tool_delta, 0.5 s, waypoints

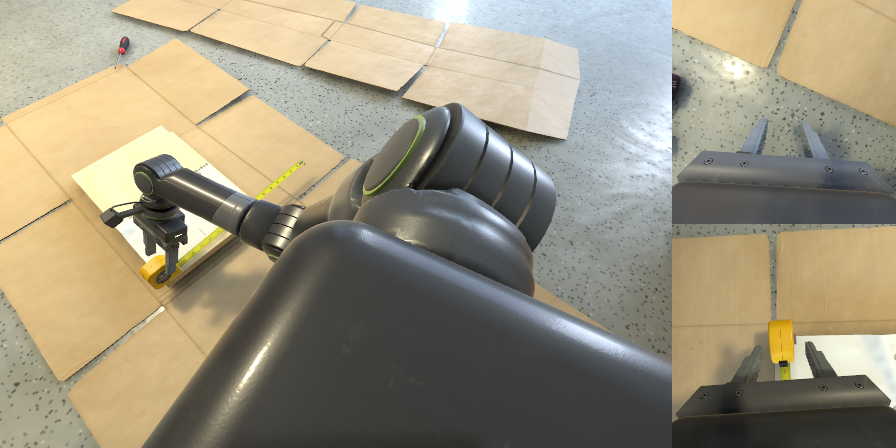R -372 679 361, -27 91 -32, -77 -1 63, 60. L -561 649 11, 11 97 23, 91 0 -41, 46. Camera 799, 0 83 55, 100 0 0

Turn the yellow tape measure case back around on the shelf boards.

R518501418500500500500 L500500500500500500500
